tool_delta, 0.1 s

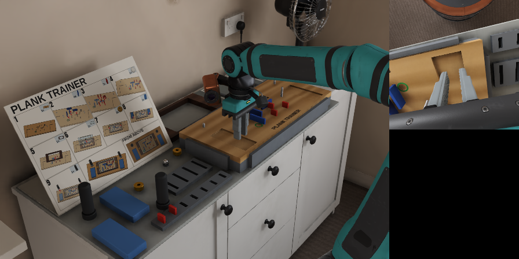R 112 691 1160, 1 100 1, -65 1 -76, 20. Camera 792, -1 50 86, 100 3 0

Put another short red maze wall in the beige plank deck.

R504566505499500500500
